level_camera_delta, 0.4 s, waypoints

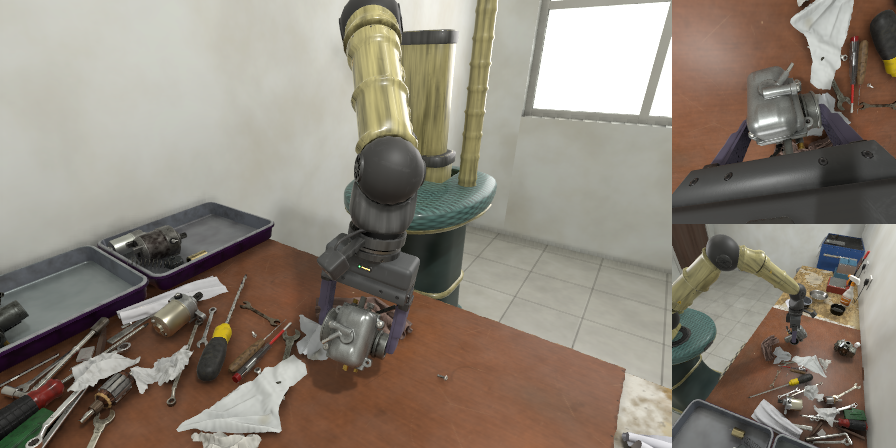R 20 351 436, -16 99 0, -89 -15 43, 88. Camera 437, -1 41 91, 100 3 0

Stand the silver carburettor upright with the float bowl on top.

R512493496461480498482
